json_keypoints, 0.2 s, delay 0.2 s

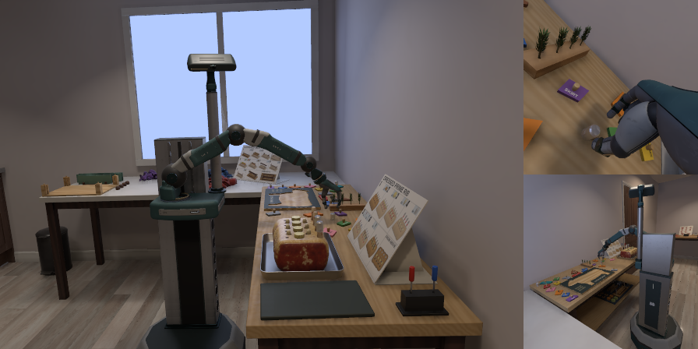R -6 727 71, 0 0 -100, -7 100 0, 25, tips 15 19 125, 15 75 126, 7 44 74. Base. Camera 1718 474 559, -98 -4 -19, -4 100 -3
{"arm": {"points": [-6.3, 727.4, 191.3, -4.7, 704.5, 71.4, -7.9, 749.4, 71.3], "thumb": [15.3, 19.1, 124.6], "index": [15.3, 74.7, 125.7], "middle": [6.7, 43.6, 74.2]}, "base": [0.0, 0.0, 0.000]}

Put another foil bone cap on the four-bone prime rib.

{"arm": {"points": [-7.5, 728.8, 184.5, -5.9, 705.8, 64.6, -9.1, 750.8, 64.4], "thumb": [15.4, 18.9, 124.6], "middle": [6.6, 43.6, 74.3]}}
